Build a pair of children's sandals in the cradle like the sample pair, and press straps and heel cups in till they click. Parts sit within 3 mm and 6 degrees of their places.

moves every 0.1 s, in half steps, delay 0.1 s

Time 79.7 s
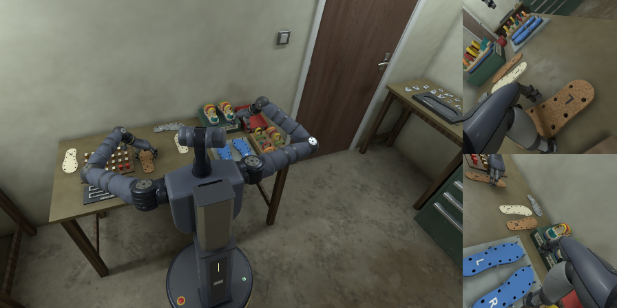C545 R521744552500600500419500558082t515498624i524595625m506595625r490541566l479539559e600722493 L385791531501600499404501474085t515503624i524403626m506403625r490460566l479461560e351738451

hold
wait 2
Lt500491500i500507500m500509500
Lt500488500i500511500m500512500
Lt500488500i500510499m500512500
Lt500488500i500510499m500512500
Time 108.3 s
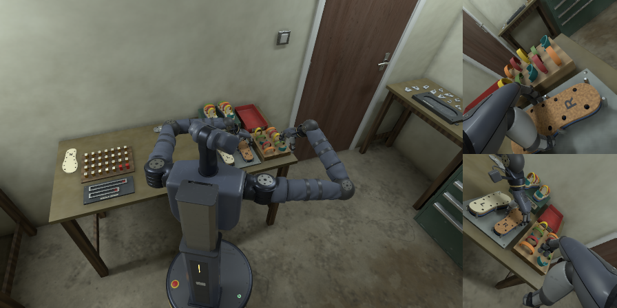C545 R581744517500600500456500590082t515498624i524595625m506595625r490541566l479539559e623721427 L528784556501600501408501461069t515497624i524415625m506412625r490457556l478458551e428729525

Lt500503500i500496499m500496500
Lt500508500i500489500m500492500r500501502l500501501
Lt500506500r500503503l500500503
Lt500503500r500502506l500501503
Lr500501504l501503504
Ll501502504
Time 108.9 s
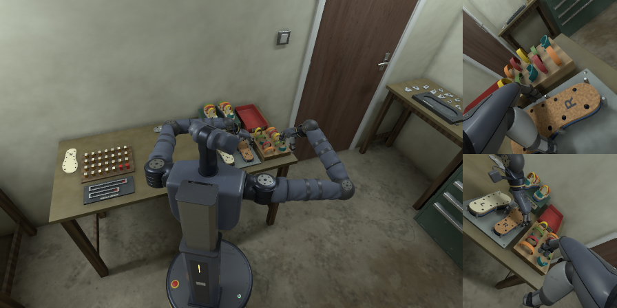C545 R581744517500600500456500590082t515498624i524595625m506595625r490541566l479539559e623721427 L528784556501600501408501461086t515504624i524403625m507404625r490460561l478459554e428729525

Lr500500502l501501503
Lr500500502
Lr500500502l500500502
Lr500500502
L499488499r500500502
L499464499
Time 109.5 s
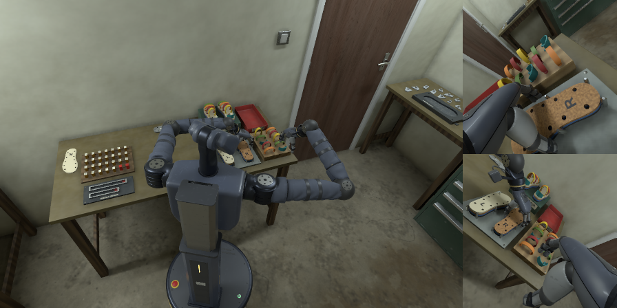C545 R581744517500600500456500590082t515498624i524595625m506595625r490541566l479539559e623721427 L528784556500600501408501461086t515503624i524403625m507404625r490460565l478461559e428728525

L487448499500494500500
L465446496500486500500e463460500
L435456492499478499500e436460496
L411466488499468499500
L397480485500464500500
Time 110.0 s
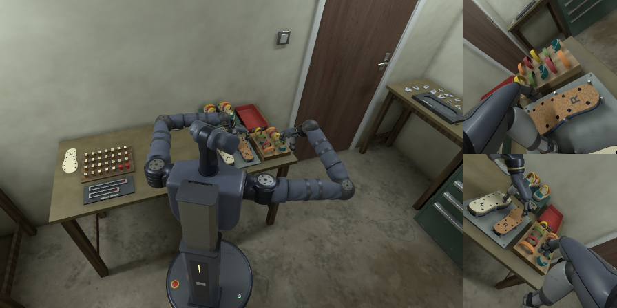C545 R582744517500600500456500590082t515498624i524595625m506595625r490541566l479539559e623721427 L515772554501600501415501447086t515503624i524403625m507404625r490460566l478461559e415720524

L392488484500462500500
L391494485499462501500
L392496486499462501500e412490466
L392500486499462501500e416490462
L392502484499460501500
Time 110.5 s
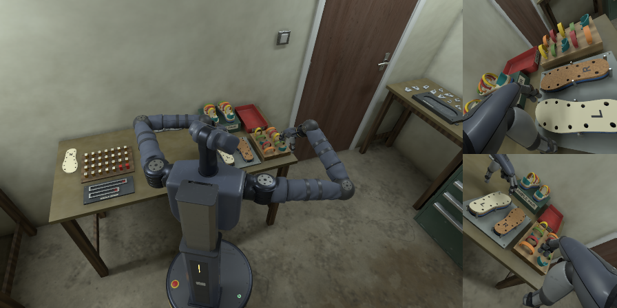C545 R581744517500600500456500590082t515498624i524595625m506595625r490541566l479539559e623721427 L487770550501600501439502421086t515503624i524403625m506404625r490460566l478461559e391717516

L392500484499460501500
L392500486499462501500
L392500486499462501500
L392500486499462501500e432498441
L394500485499462501500e433498437
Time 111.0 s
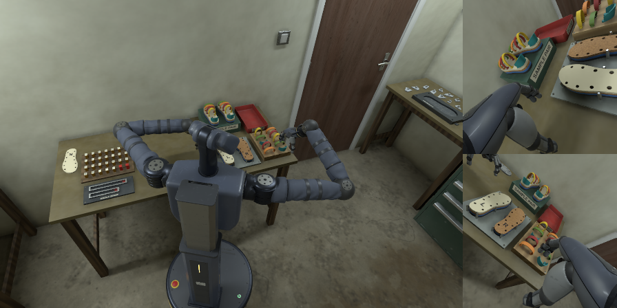C545 R581744517500600500456500590082t515498624i524595625m506595625r490541566l479539559e623721427 L458770546501600501471501404086t515503624i524403625m506404625r490460566l478461559e371718502

L394500485500462500500e442504434
L394502485500462500500e443508430
L391502485499462501500e449506427
L391500485500462503500e453506425
L394500485499462501500e457508424
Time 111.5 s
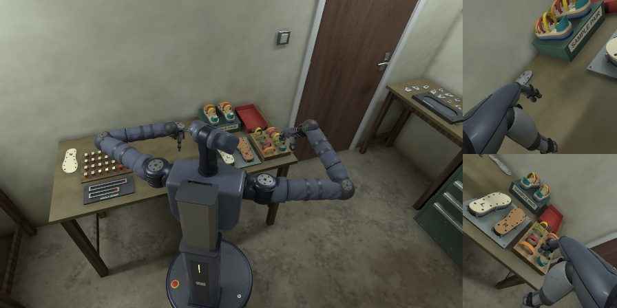C545 R581744517500600500456500590082t515498624i524595625m506595625r490541566l479539559e623721427 L429770542500600501506501400086t515503624i524403625m506404625r490460566l478461559e356720482

L395500486499462501500
L394500485499462501500
L394500485500462500500
L392500486500460500500
L392500486500462503500
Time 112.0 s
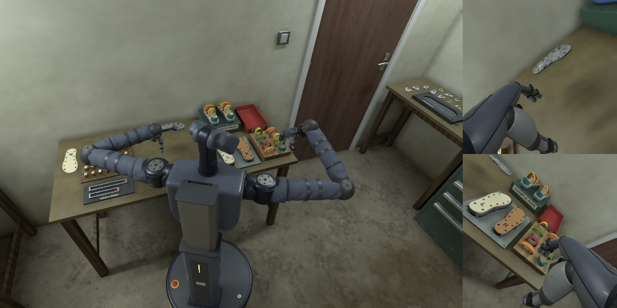C545 R581744517500600500456500590082t515498624i524595625m506595625r490541566l479539559e623721427 L401770538501600501541501409086t515503624i524403625m506404625r490460566l478461559e349722462

L392500486500462503500
L392500486500462500500
L394500485500462500500e496508448
L394500485500462500500e498510453
L394500485499460501500e500512460
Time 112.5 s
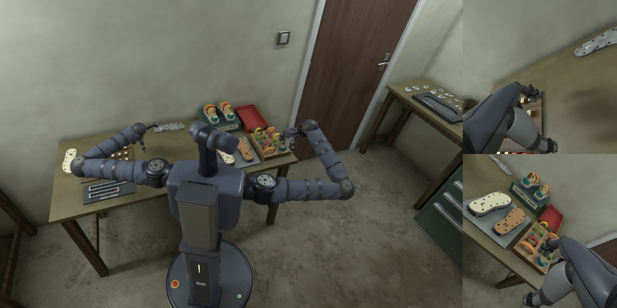C545 R581744517500600500456500590082t515498624i524595625m506595625r490541566l479539559e623721427 L372770534500600501570500429086t515503624i524403625m506404625r490460566l478461559e346723446

L392500486499460501500
L392500486499462501500
L394500485501462501500
L394500485501462501500
L394500485500462500500
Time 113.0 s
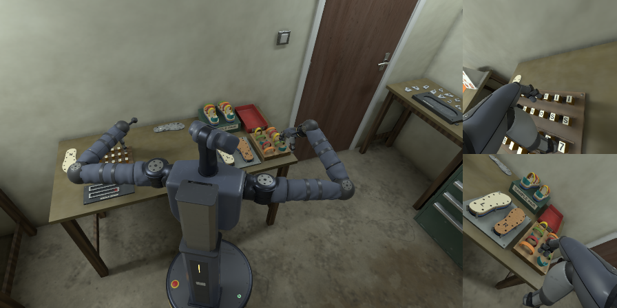C545 R581744517500600500456500590082t515498624i524595625m506595625r490541566l479539559e623721427 L343770530500600501591500458086t515503624i524403625m506404625r490460566l478461559e346724440

L392500486500462500500
L392500486499462501500
L394500485500462503500
L394500485500460503500e503504523
L394500485501460501500
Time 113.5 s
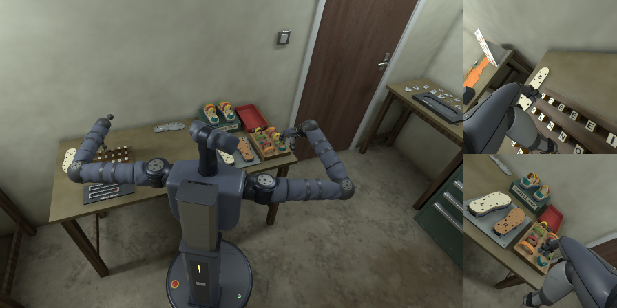C545 R581744517500600500456500590082t515498624i524595625m506595625r490541566l479539559e623721427 L314770526500600500600500493086t515503624i524403625m506404625r490460566l478461559e346724443

L394502488500462500500
L392504486499462501500
L395506486500462503500
L398512486500464503500
L412520489499468501500
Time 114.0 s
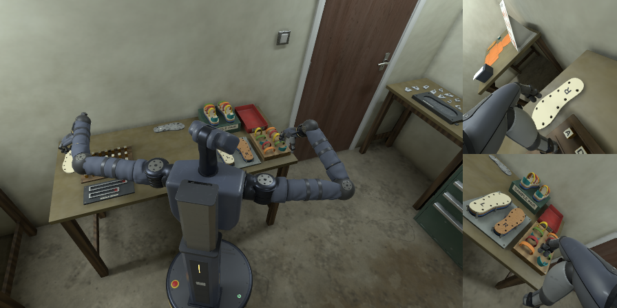C545 R581744517500600500456500590082t515498624i524595625m506595625r490541566l479539559e623721427 L286772522500600500596500527086t515503624i524403625m506404625r490460566l478461559e347722456

L436526493499476501500
L463522497500486503500
L484510499
hold
hold
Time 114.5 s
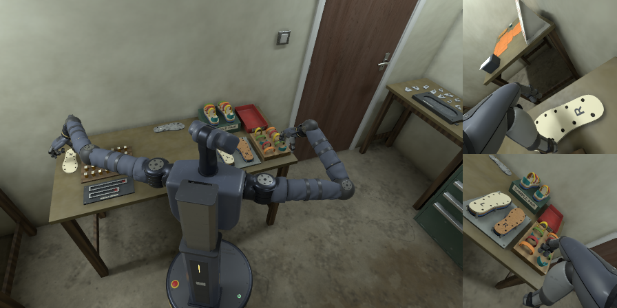C545 R581744517500600500456500590082t515498624i524595625m506595625r490541566l479539559e623721427 L277776521499600500592501539086t515503624i524403625m506404625r490460566l478461559e350722466

hold
L499516501
L499532501
L500546500
L500552500
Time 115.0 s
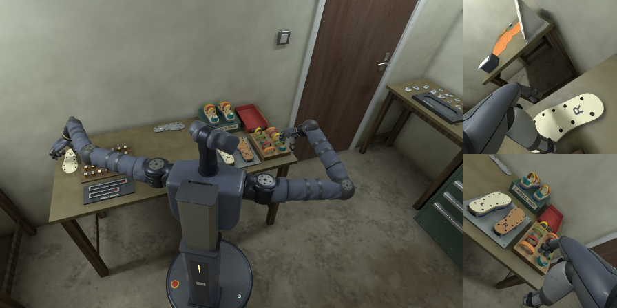C545 R581744517500600500456500590082t515498624i524595625m506595625r490541566l479539559e623721427 L277782521499600499592501539086t515503624i524403625m506404625r490460566l478461559e350723467

L500548500
L500540500
L500528500
L500518500
hold
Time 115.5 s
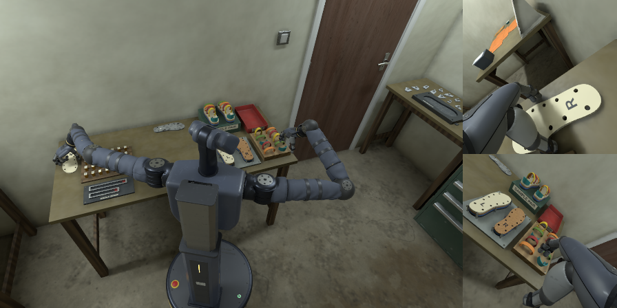C545 R581744517500600500456500590082t515498624i524595625m506595625r490541566l479539559e623721427 L276791521499600499592501539086t515503624i524403625m506404625r490460566l478461559e351725470

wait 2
Lt500496500i500504500m500504500
Lt500488500i500512500m500512500
Li500512500m500512500
Lt500489500i500512500m500512500
Lt500502500i500512500m500499500
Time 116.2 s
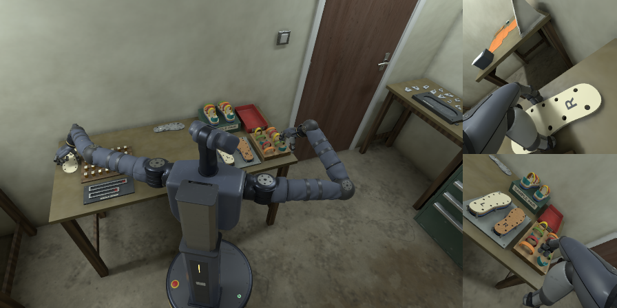C545 R581744517500600500456500590082t515498624i524595625m506595625r490541566l479539559e623721427 L277791521499600500592501539067t515496624i524415625m506413625r490460566l478461559e351725470

Lt500498500i499500500m500501500
Lt500491501i499499500m500502500r500500499l500500499
Lt500489501m500503500r500500497l501500497
Lt500491500i500502500
Li500503500r500500497l501499497
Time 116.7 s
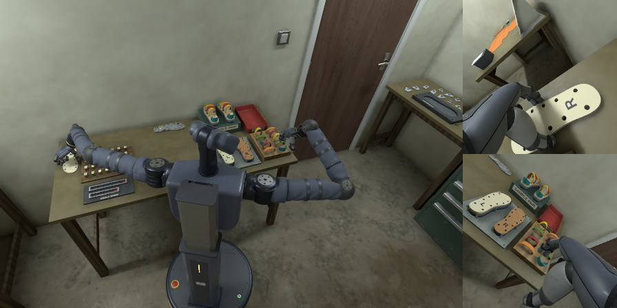C545 R582744517500600500456500590082t515498624i524595625m506595625r490541566l479539559e623721427 L277791521499600500592501539065t515494625i523416626m507413626r490460564l479461557e351725470

L500500500r500500497
L500492500i500503500m500504499l500500498
L500478500i500504500m500505499r500500497l500500498
L500460500
L500446500
